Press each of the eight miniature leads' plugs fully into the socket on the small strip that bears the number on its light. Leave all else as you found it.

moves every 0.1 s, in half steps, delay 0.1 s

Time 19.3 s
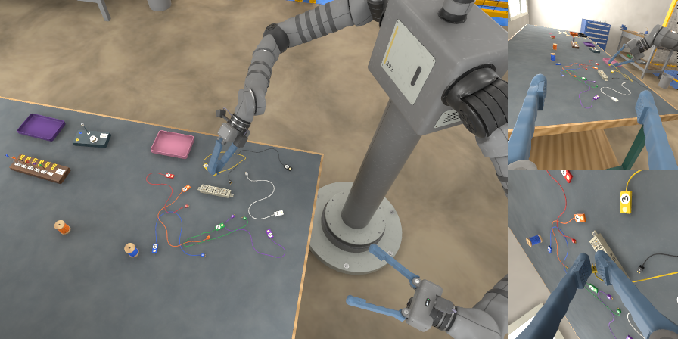C557 R463739401453573451558567545007e517697513 L559709312414507551551498586124e680710330

R499502496486522464500
R499502496488522465500
R500502494490524465500
R499502496492524464500
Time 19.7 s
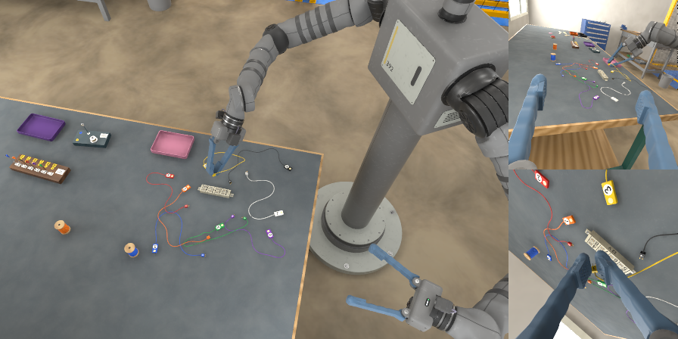C557 R463739400463579450578555530007e516696510 L559709312414507551551498586124e680710330

R499502496492526464500
R499502496494526465500
R500504494496526465500
R499504496498528466500
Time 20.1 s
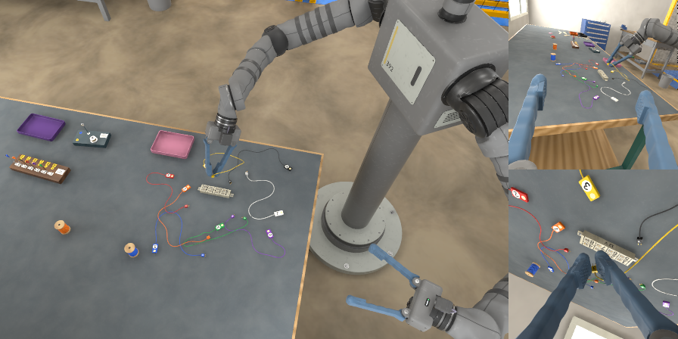C557 R463740399474583452592537514007e515694506 L559709312414507551551498586124e680710330

R500506494499528468500
R498506493501530469500
R498508493501530469500
R498510493503532470500
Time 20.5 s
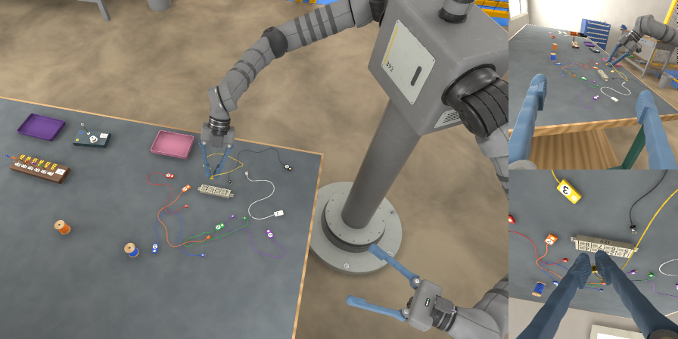C557 R463741398483588455598517496007e514692499 L559709312414507551551498586124e680710330

R499512491504530472500
R497518489504522478500
R497522489504514487500
R498516493
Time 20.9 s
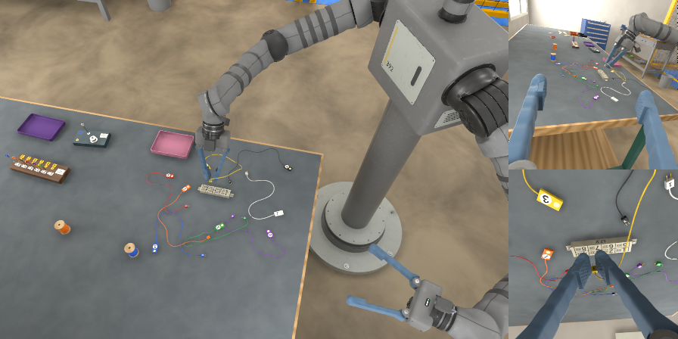C557 R462744396491591459598501480007e514690492 L559709312414507551551498586124e680710330

R499508498
hold
hold
hold
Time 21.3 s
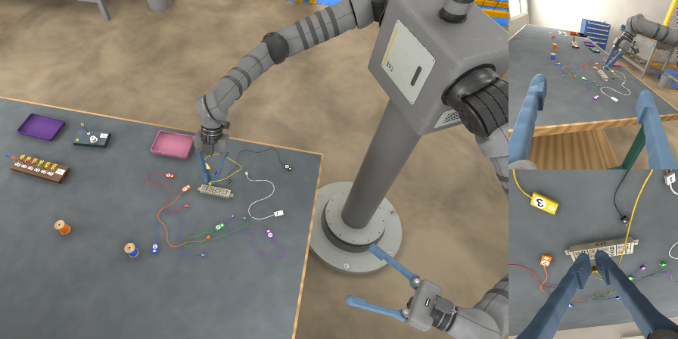C557 R462745396491591460598500478007e514690491 L559709312414507551551498586124e680710330

R499510504500502500490
R498520506
R498524506
R499522504
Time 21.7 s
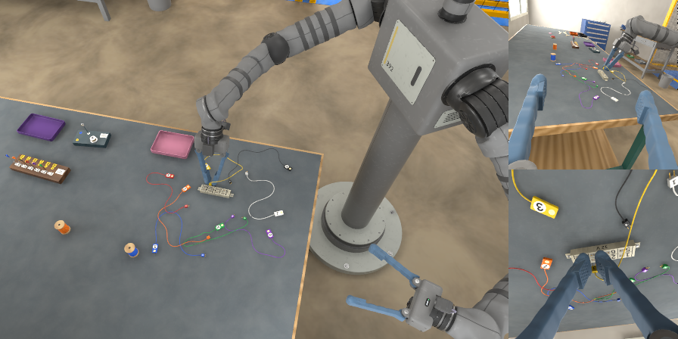C557 R462748397491591460597500477007e515692492 L559709312414507551551498586124e680710330

R499516502
R500512500
R501508498
R501508498
